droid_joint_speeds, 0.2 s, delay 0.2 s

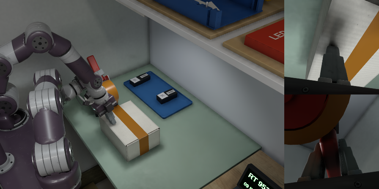R joints -61 50 37 59 63 -82 -71, 500 210 236, 99 -2 12, 10 75 -66, 27. L joints -23 12 44 97 30 15 -95, 407 12 119, 16 -21 -96, 99 2 16, 0. Torso joints 781. Base. Camera -114 -816 1027, 51 60 -62, 74 -67 -4

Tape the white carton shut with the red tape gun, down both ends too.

[0.00, 0.00, 0.00, 0.00, 0.00, 0.00, 0.00, 0.83, 0.00, 0.00, 0.00, 0.00, 0.00, 0.00, 0.01, 1.00, 0.000, 0.000, 0.000, 0.00]
